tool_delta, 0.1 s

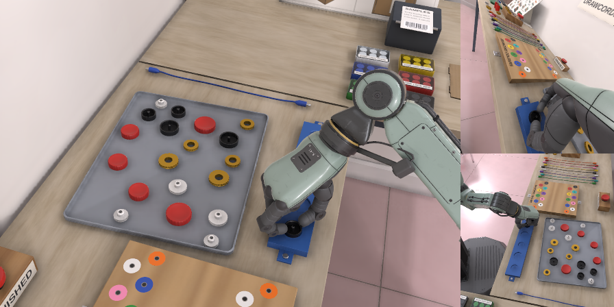R 135 665 525, 0 100 0, -92 0 -40, 12, tips 22 34 129, 23 76 131, 8 54 76, -14 52 68. Camera 681, 4 69 72, 100 -5 0

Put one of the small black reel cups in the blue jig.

R500500501500500500499t500499500m500499500r500500500
